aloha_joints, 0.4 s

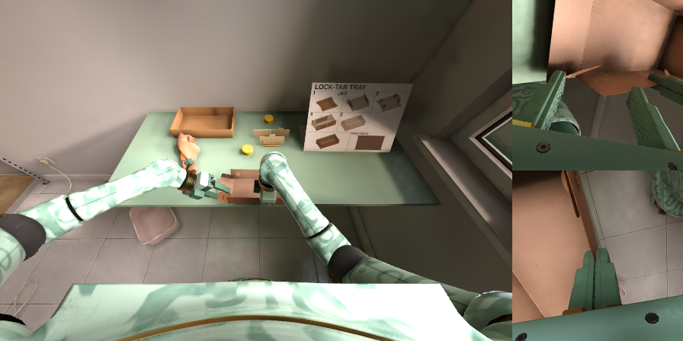R joints 23 -4 -33 90 57 -128 -8, 415 -27 807, 2 10 -99, -100 2 -2, 0. L joints 43 47 -67 97 101 -54 -135, 431 132 829, 9 -65 -75, -2 -76 65, 62. Torso joints 367. Base. Head 0 54. Camera 129 0 1393, 58 0 -81, 0 -100 0
[0.753, 0.821, -1.170, 1.686, 1.755, -0.937, -2.354, 0.57, 0.410, -0.063, -0.573, 1.568, 0.994, -2.236, -0.132, 0.00, 0.367, 0.000, 0.000, 0.000, 0.000, 0.948]

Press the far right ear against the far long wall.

[0.854, 0.760, -1.251, 1.774, 1.553, -1.055, -2.015, 0.57, 0.410, -0.063, -0.573, 1.567, 0.993, -2.237, -0.131, 0.00, 0.367, 0.000, 0.000, 0.000, 0.000, 0.948]
